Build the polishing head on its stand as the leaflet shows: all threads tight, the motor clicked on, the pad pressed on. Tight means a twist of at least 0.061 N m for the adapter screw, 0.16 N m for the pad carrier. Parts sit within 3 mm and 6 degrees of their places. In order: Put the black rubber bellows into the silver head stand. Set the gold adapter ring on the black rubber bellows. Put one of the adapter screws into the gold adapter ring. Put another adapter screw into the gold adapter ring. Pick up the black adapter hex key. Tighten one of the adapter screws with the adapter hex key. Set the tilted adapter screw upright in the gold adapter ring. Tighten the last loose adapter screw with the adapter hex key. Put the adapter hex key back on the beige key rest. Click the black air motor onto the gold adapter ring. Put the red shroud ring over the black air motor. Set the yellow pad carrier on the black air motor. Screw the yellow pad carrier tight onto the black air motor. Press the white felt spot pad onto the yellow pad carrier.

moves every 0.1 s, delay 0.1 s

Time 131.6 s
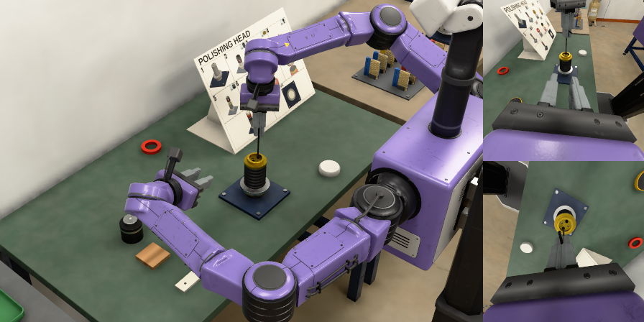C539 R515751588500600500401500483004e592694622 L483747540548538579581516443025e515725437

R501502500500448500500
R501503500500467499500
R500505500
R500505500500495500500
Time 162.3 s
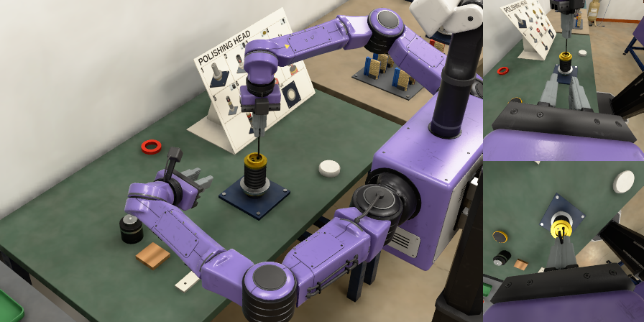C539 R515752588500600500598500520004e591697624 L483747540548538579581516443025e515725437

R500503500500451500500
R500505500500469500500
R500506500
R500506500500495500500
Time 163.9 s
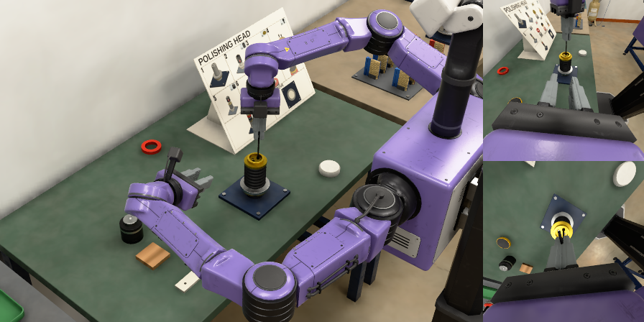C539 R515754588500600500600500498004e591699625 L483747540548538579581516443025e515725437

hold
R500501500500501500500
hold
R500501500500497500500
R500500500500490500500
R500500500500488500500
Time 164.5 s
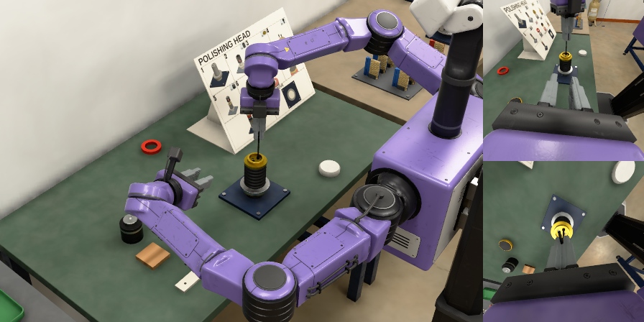C539 R515754588500600500600500497004e591699625 L483747540548538579581516443025e515725437

R500500500500490500500
hold
hold
hold
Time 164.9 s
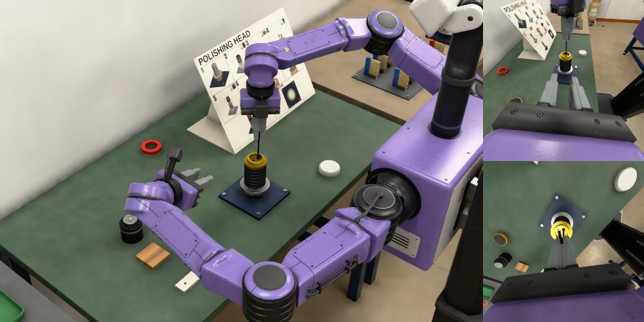C539 R515754588500600500600500508004e591699625 L483747540548538579581516443025e515725437

R500494500
R500488500
R500480500
R500475500500498500500
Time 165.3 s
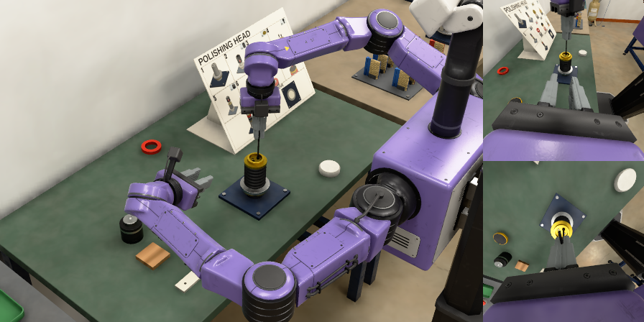C539 R515752588500600500600500508004e591697624 L483747540548538579581516443025e515725437

R499469496498490502500
R498466491496481506500
R495473485490471515500
R493484482484465525500
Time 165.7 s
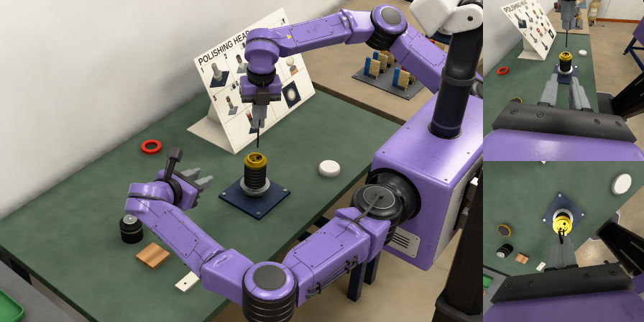C539 R515741586496600497598504521004e594694624 L483747540548538579581516443025e515725437

R491496481477463535500
R490502481473465542500
R491505482472469545500
R492506482474473545500 L502500502
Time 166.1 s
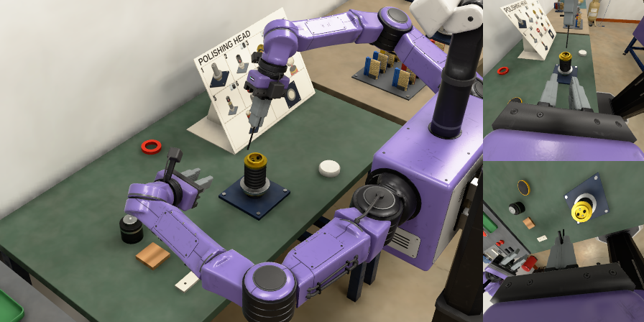C539 R512740580470591470576541550004e601704637 L483747540548538579581516443025e515725437

R495506484478478541500 L508500509
R496506487482483535500 L516500519
R498505491487488527500 L526500532
R498505495490492519500 L534500542
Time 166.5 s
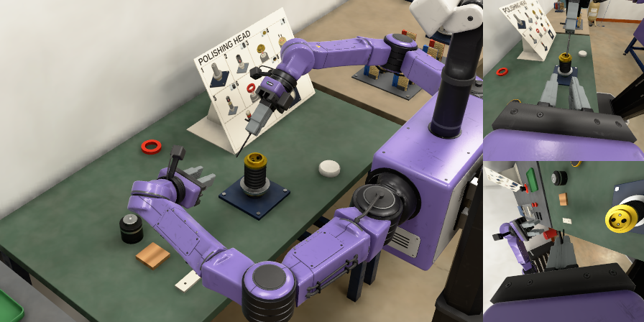C539 R510742574446554436527584548004e613733648 L486747544548538579581516443025e515725438

R499503497494495511500 L537500545
R500502499497498505500 L534500541
L528500533500500500500
L522500526
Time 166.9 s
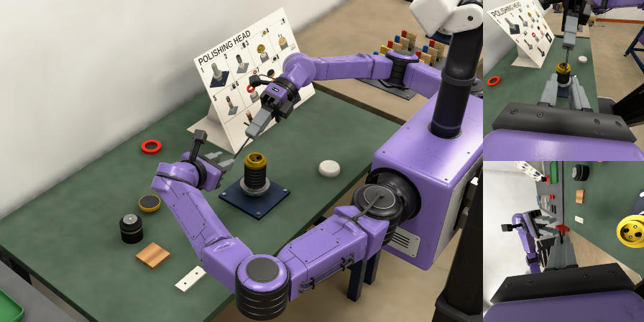C539 R509742574443542429513589543004e614739648 L497747558548538579581516443025e511724442

L518500521
L515500518
L509500512
hold
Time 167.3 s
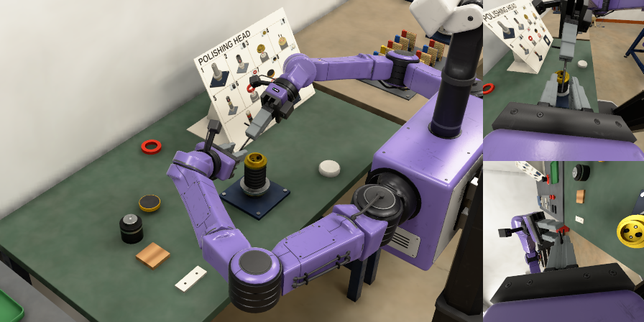C539 R509743574443542429513589543004e614739648 L503747565548538579581516443025e509724444

hold
hold
L501499500500500500475
R500500500
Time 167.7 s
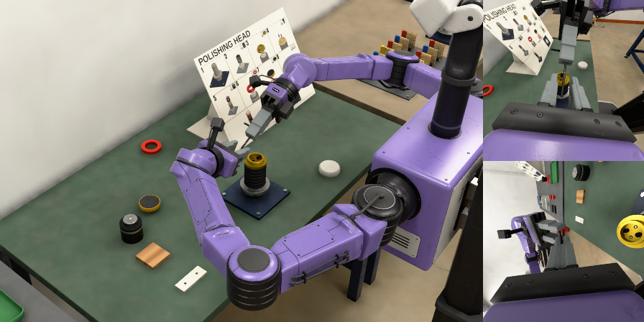C539 R509743573443542429513589543004e614739648 L504747566548538579581516443025e509723445

hold
hold
R500500500500500500522
L500500500
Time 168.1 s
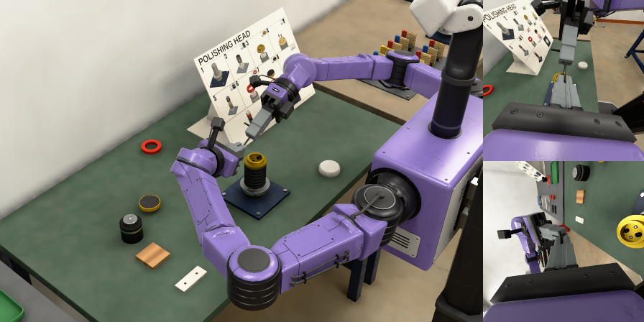C539 R509743574443542429513589543021e614739648 L504747566548538579581516443003e509723445

hold
hold
R501499501
R507495508
R515490518501499500500 L499501498
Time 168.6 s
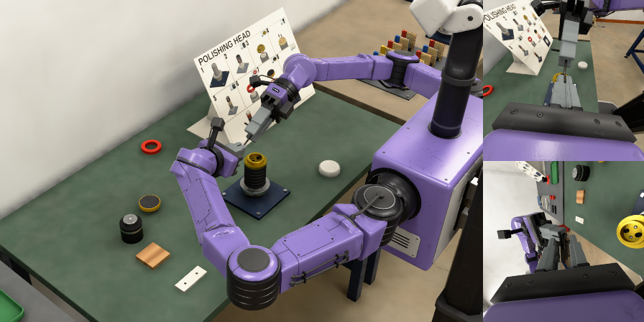C539 R509742574443542429513589543026e615739648 L504747567548538579581516443003e509723445

R527487531504499501500 L492507493498500500500
R536487541509499502500 L482514485496500501500
R543492549516499503500 L469523475493501502500
R545497552523499504500 L460530467491501503500
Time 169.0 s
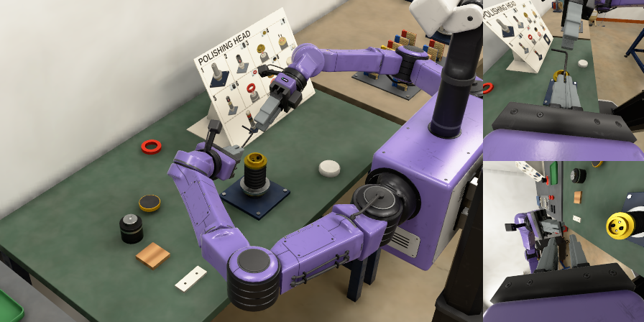C539 R518739584443545432511587548026e627735653 L500750564548541578581515443003e509724444

R547502553527499505500 L454535461489501504500
R547504553529499506500 L452538459488501504500
R548504554529498506500 L451538459488501504500
R548503555529498506500 L451538459488501504500
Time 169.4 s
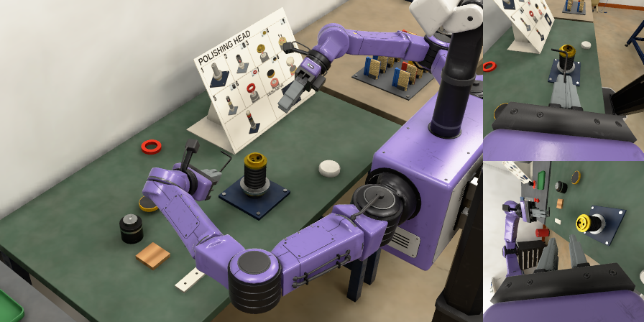C539 R532739600440558445506572569026e642729656 L487759552547550573579512440003e509724444

R548503556529498505500 L451538459489501504500
R548503555528499505500e539490493 L451538459489501504500e491506514
R547502555529499505500e559493483 L451538459488501504500
R547503555528499505500 L450538459488501504500
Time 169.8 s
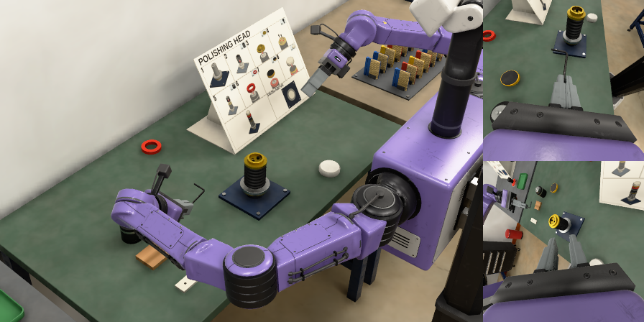C539 R548740619436569466501545589026e662725654 L471772538546560565578507438003e507725447

R547502554528499506500 L451537460488501504500
R544502551526499505500 L454537461489501504500
R536501541522499504500 L463535469491500504500
R526500530516499502500 L473533477493500503500
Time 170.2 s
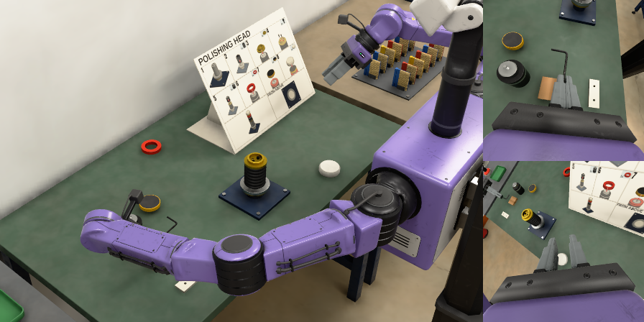C539 R564740637431571488498515599026e683722645 L454785525544570556577502437003e502726456

R515500517509500501500 L485529488
L492525495
R502501503501500500500 L497519499
L499515500
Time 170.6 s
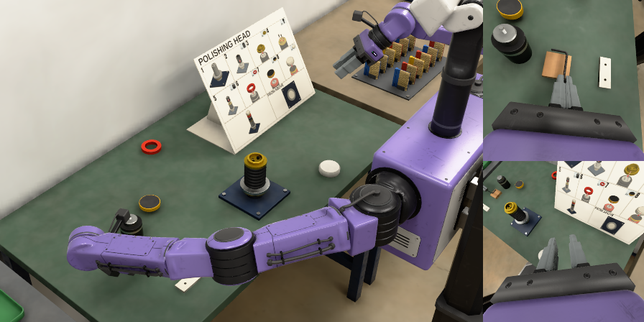C539 R570740645429571498497500600026e690722640 L447795519543574552577500436003e500729464

R500500500
L500504500
L500501500
hold
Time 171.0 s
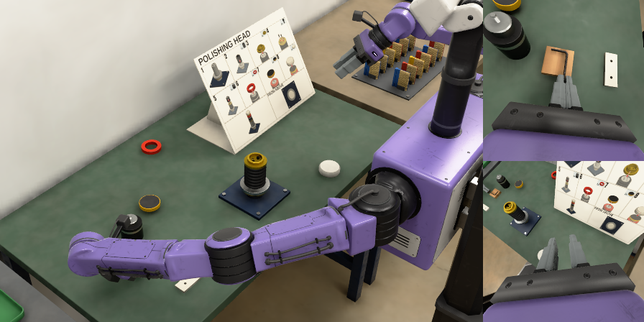C539 R570740645429571498497500600026e690722640 L447799519542575552577500436003e499731465

hold
hold
L500500500500500500522
hold
hold
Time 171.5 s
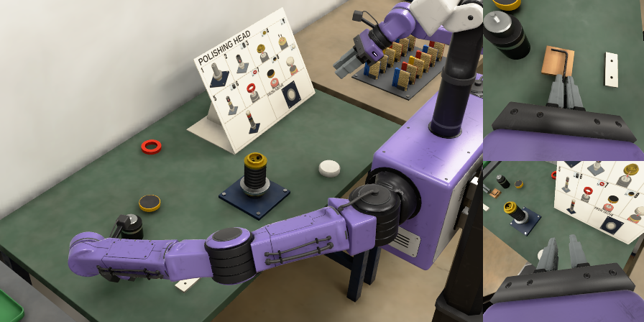C539 R570740645429571498497500600026e690722640 L447799519542575552577500436025e499731465

hold
L499493497
L495482493
L492473490
L491470489
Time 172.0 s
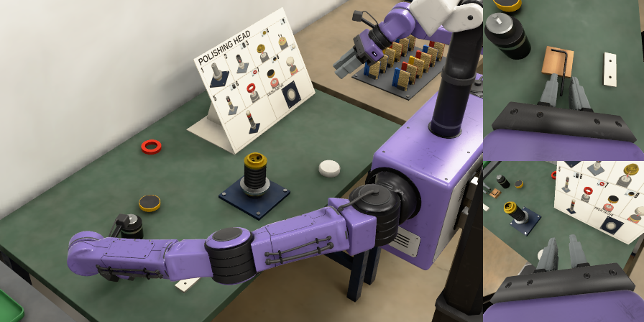C539 R570740645429571498497500600026e690722640 L446796517542575552577500436025e499729465

L493476492
hold
L499495498
hold
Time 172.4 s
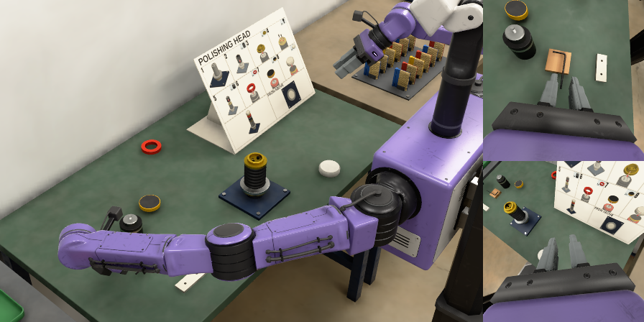C539 R570740645429571498497500600026e690722640 L444789515542575552577500437025e499727465

hold
L500499506501494500505
L499498512501486500515
L497497520502476500500e513502468
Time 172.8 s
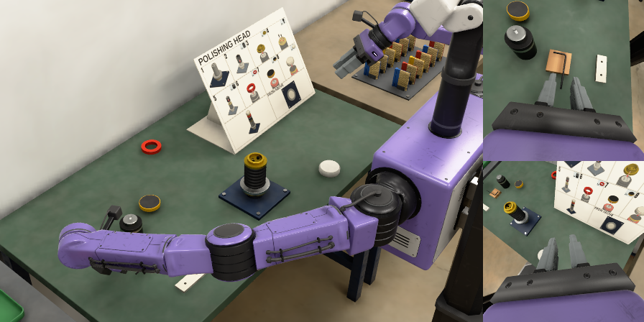C539 R570740645429571498497500600026e690722640 L444788516541574553579500439040e499727464

L496496525502469500511
L495494529503464500500
L495493530503462500510
L495493530503460500500
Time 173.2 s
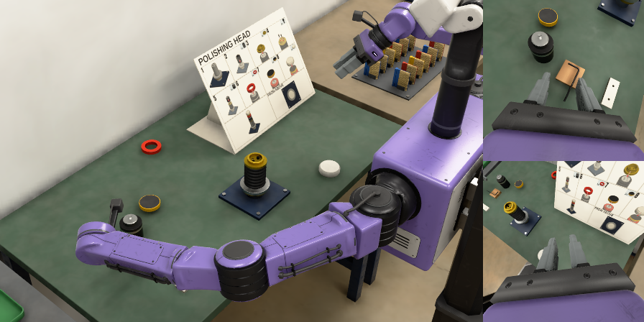C539 R570740645429571498497500600026e690722640 L442787524520573565595501470061e504728453

L495494529503460500510
L494494528504460500500
L494494527504461501509
L495494526504462501500
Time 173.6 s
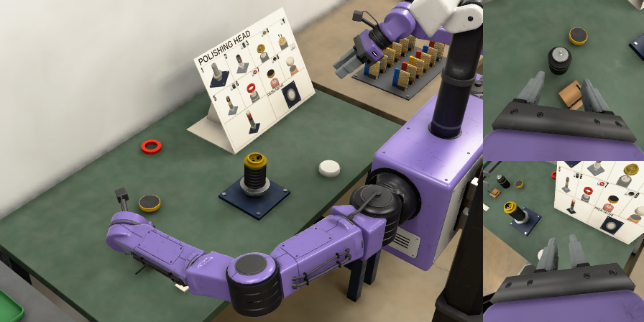C539 R570740645429571498497500600026e690722640 L440785535484571568598501521080e510727443

L496493524503465501504
L497494520503472501500
L498495515503479501500
L498498508502488500500
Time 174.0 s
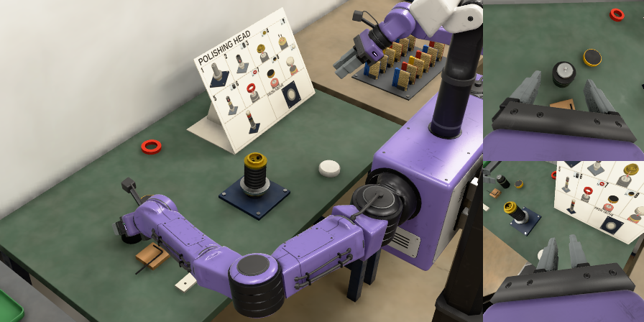C539 R570740645429571498497500600026e690722640 L439783542460569561584501554084e510726443

hold
hold
L500500500
hold
hold
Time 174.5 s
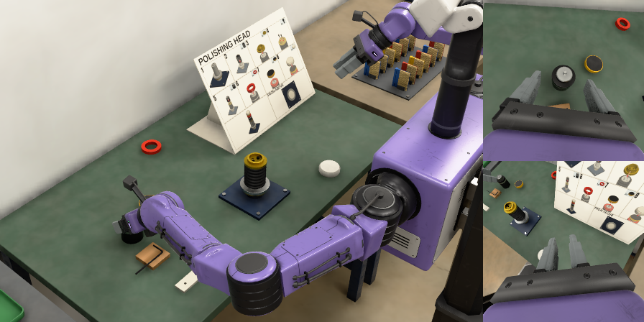C539 R570740645429571498497500600026e690722640 L439783543458568559582500558084e510726444

L497511506
L493522511
L490531515
L489532516
L490528515
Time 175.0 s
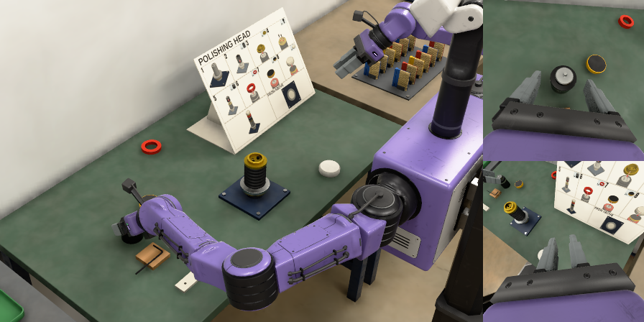C539 R570740645429571498497500600026e690722640 L437789546458569559582500558084e507726448

L492524512
L495515507
hold
hold
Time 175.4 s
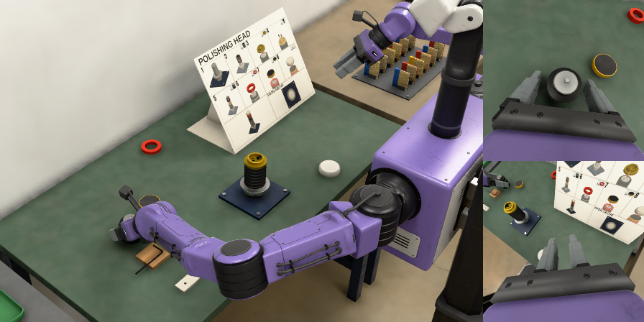C539 R570740645429571498497500600026e690722640 L434797550458569560582500558084e503728455

hold
hold
L500500500500500500460
L500500500500500500460
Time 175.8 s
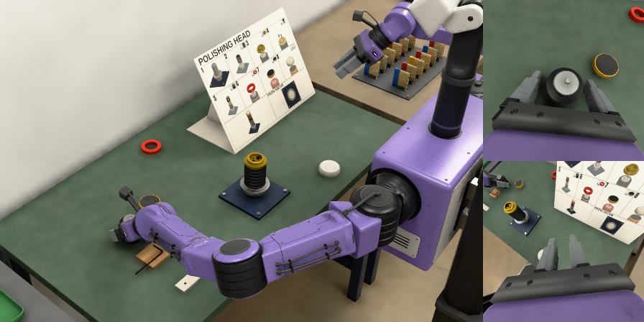C539 R570740645429571498497500600026e690722640 L434798550458568559582500558084e503728455

L500500500500500500461
hold
L501494500
L502483500
L508472502500502501500
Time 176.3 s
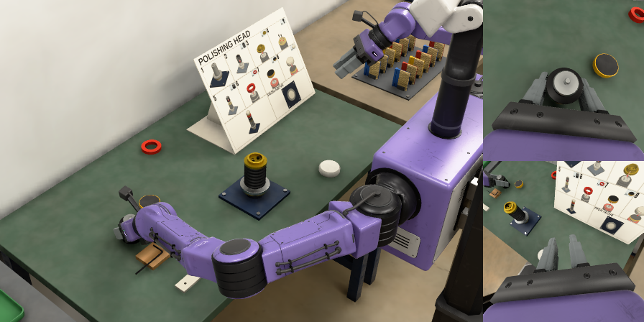C539 R570740645429571498497500600026e690722640 L434798550458569559582500558059e503728455

L519466505500506501500
L535465509500510500500
L550468512500514500500
L561470515500518500500
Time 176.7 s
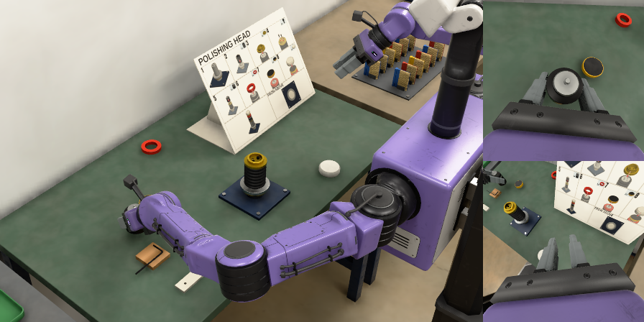C539 R570740645429571498497500600026e690722640 L441787552462568562585501552059e506725449

L566473516500520500500
L567473516500520499500
L567473516500520499500
L567473516500520499500
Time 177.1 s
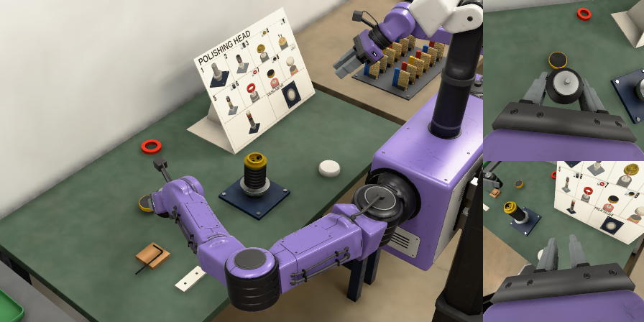C539 R570740645429571498497500600026e690722640 L460779556474569568594501535059e509724445

L568473516501520500500
L568473515501520500500
L568473515500520500500
L567474514500520500500
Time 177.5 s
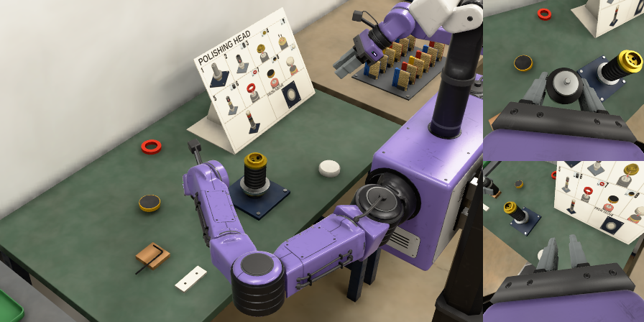C539 R570740645429571498497500600026e690722640 L482770562490568572599501513059e511723442

L565475514500519500500
L557478512500517499500e494497507
L544482509500513499500e495498506
L529488505500509499500e496500506
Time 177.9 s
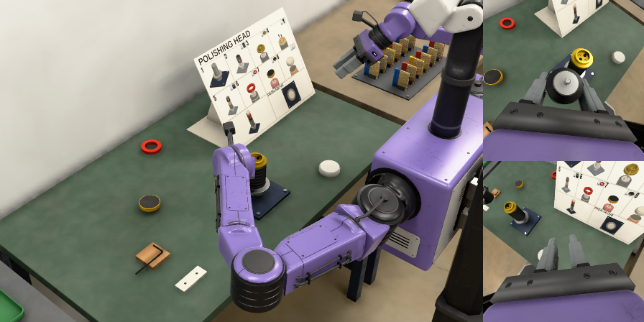C539 R570740645429571498497500600026e690722640 L504762566505569573600501492059e510722443

L515493503
L506497501
hold
hold
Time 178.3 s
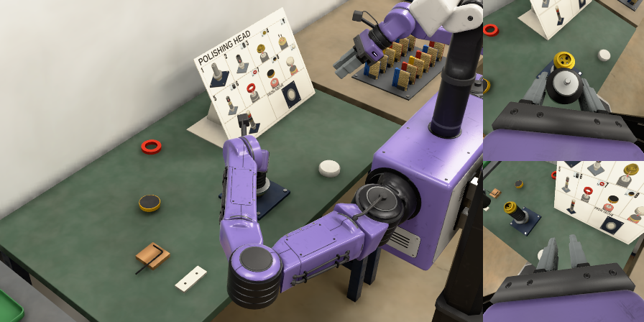C539 R570740645429571498497500600026e690722640 L511759568512569572599500484059e509722445

L503500512
L505501525
L507502540
L508503547
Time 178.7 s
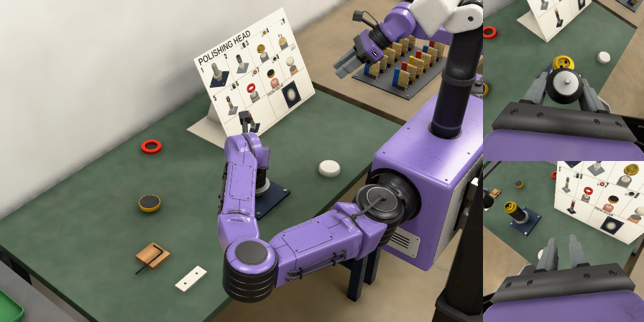C539 R570740645429571498497500600026e690722640 L512759574512569572599500484059e505720451

L508503547
L507504540
L505505526
L503508514
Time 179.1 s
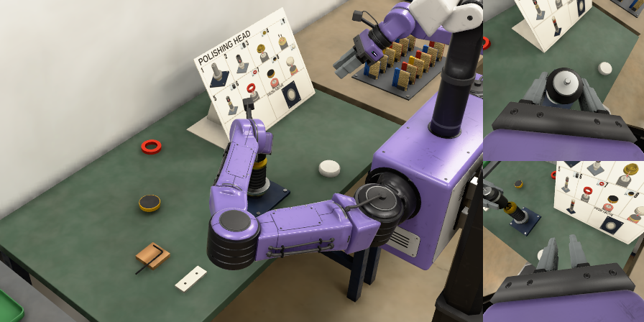C539 R570740645429571498497500600026e690722640 L514761589512569572599500483059e499718466

L501510505
L500511501
L500511499
L500511499
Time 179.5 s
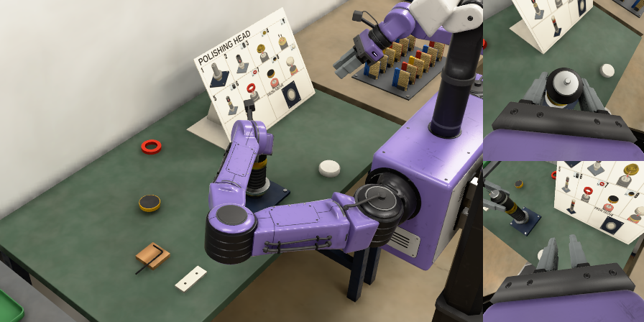C539 R570740645429571498497500600026e690722640 L515765590512569572599500484059e499719468

hold
hold
hold
L500504500
L500507500
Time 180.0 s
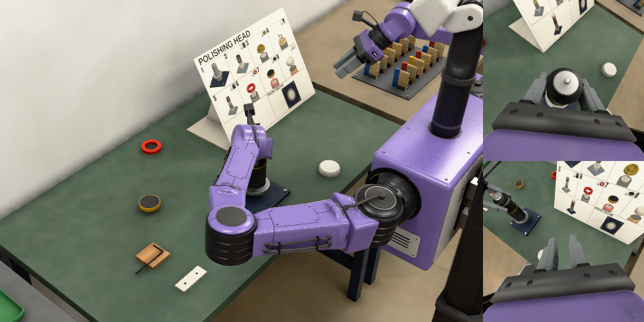C539 R570740645429571498497500600026e690722640 L515767590512568572599500484059e498720467

L500510500
L500512500
L500513500
hold
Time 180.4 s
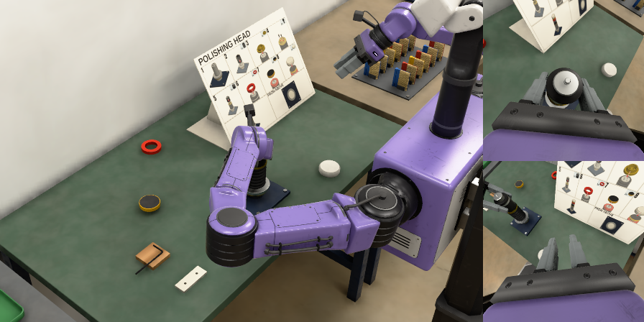C539 R571740645429571498497500600026e690722640 L514767590511567573599501484059e499720467

hold
L501508500
L501504500
L501500500
L501496500
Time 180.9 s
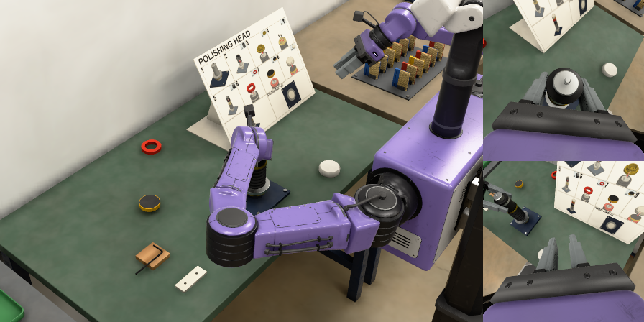C539 R571740645429571498497500600026e690722640 L514767590511567573599501484059e499720467

hold
hold
hold
hold
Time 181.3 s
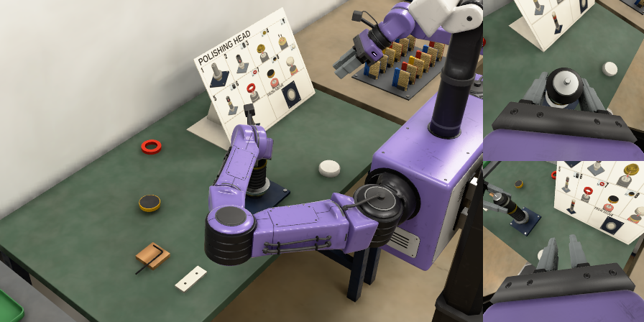C539 R570740645429571498497500600026e690722640 L514767590511569572599501484059e499720467

L501497501501500499504
L501498500500500499514
L500492496
L499486488500500499508
L497473479
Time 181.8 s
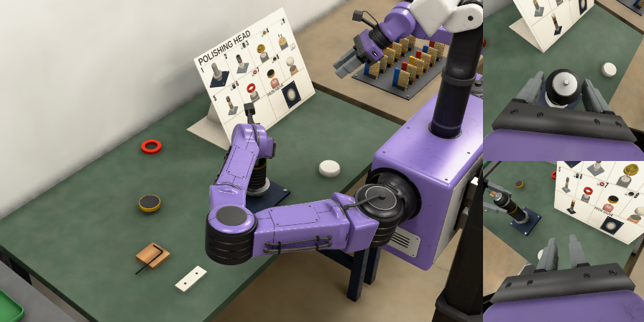C539 R570740645429571498497500600026e690722640 L515766590512569572599501484073e499719467

L495464473500500500503
L496464475
L497472481
L499484489
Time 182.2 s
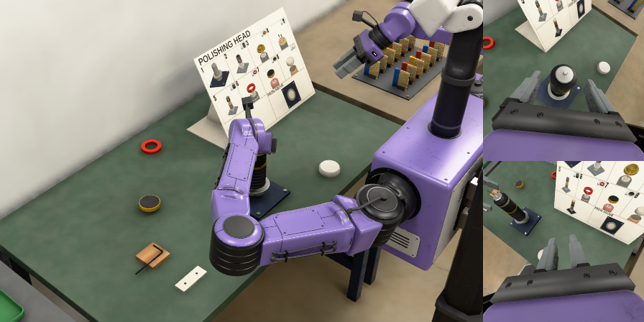C539 R570740645429571498497500600026e690722640 L513754581511568572599500484084e502717457

hold
hold
hold
hold
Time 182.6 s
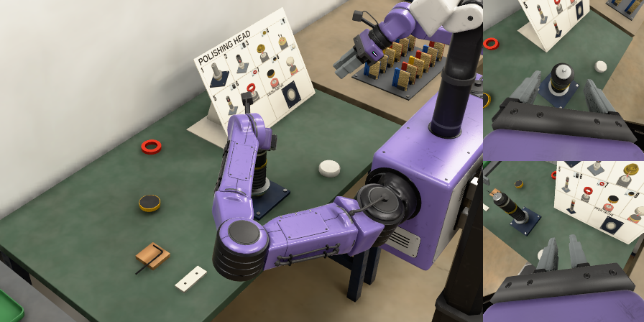C539 R570740645429571498497500600026e690722640 L513752579512569572599500484084e503717456

B504500500
B517500500
B533500498
B546499494
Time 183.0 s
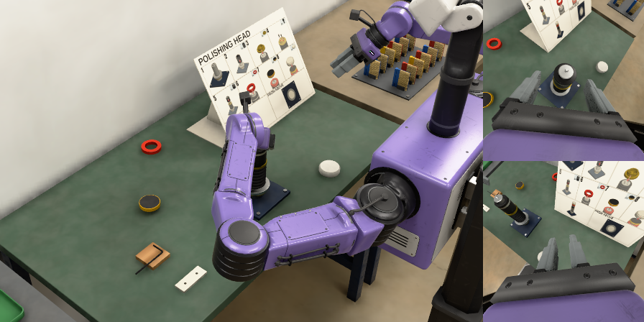C539 R565740647429570497496500600026e684722645 L508751581510568572599501485084e499717458

B550499492
B545499494
B531499495
hold
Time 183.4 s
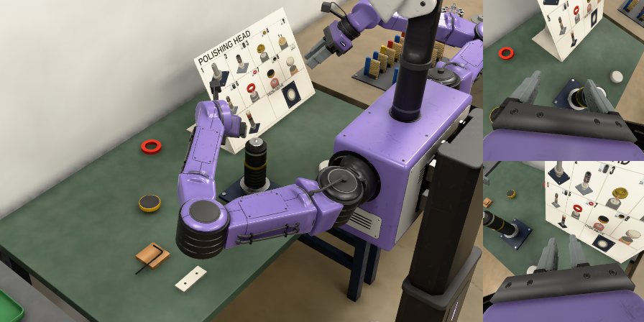C539 R549741661430571497496501600026e671722655 L492753595512569572599500484084e484717470

hold
hold
hold
hold
